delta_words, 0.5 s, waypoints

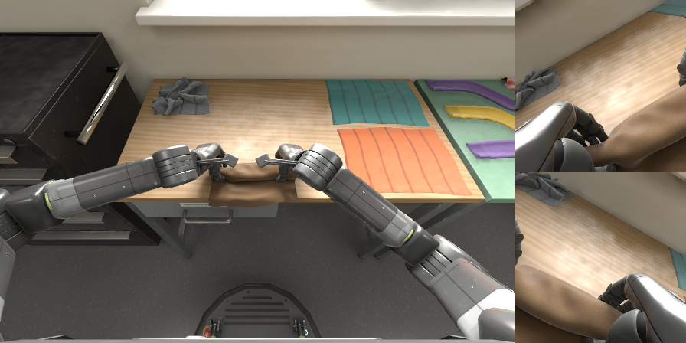R 61 541 364, -21 98 4, 0 -4 100, 29, tips 15 24 124, 21 68 126, 4 69 125, -13 68 122, -28 70 109. L -101 539 365, 21 98 5, 0 5 -100, 27, tips 15 -25 125, 21 -67 126, 4 -68 126, -12 -65 122, -27 -67 109. Base. Head 0 52. Camera 1337, 0 83 56, 100 0 0

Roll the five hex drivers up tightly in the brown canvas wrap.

R right 0 tipaway 0 close 6t501504499i500497499m500499500r500494500l500494500 L down 2 near 1 tipaway 0 close 19t501490498i500507498m500504499r500506500l500507500 B500500500 E499500
